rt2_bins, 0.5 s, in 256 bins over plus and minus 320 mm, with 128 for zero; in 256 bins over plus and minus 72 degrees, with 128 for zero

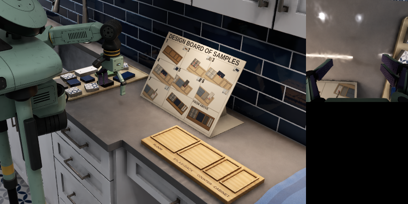R 537 59 993, 0 0 -100, -5 100 0, 119. Base. Camera -258 -1144 1681, 57 68 -46, 77 -63 3

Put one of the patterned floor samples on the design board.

0 128 165 134 128 128 207 97 128 128 128
